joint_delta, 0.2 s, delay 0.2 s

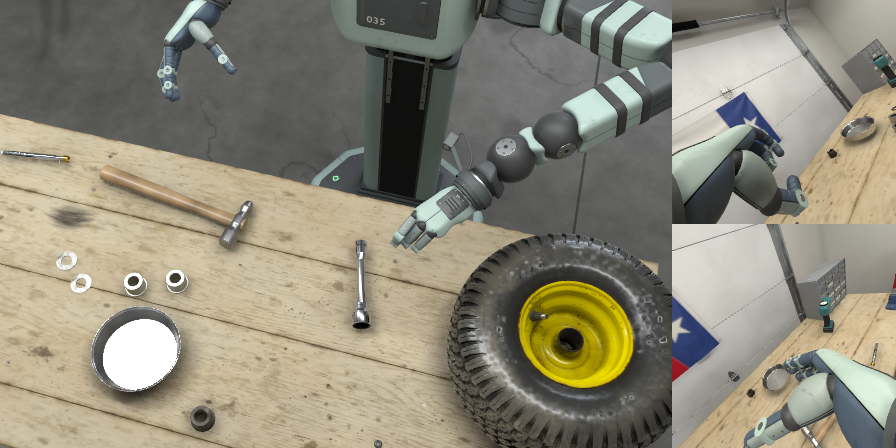R joints 169 56 63 142 79 2 86, 438 -228 389, 74 53 -41, 44 -84 -31, 81, tips 13 -10 103, 18 89 104, 3 90 105, -11 90 102. L joints 116 61 63 121 11 15 -62, 541 106 238, 36 -48 -80, -75 36 -55, 18, tips 14 -18 90, 14 -60 91, 5 -37 62, -9 -34 56. Torso joints 790. Camera 1081 174 1271, -46 -14 -88, -27 96 -2

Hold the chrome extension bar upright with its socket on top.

R500501500500500500500500 L457375438424483423289501t500501500i500499500m500499500r500500501
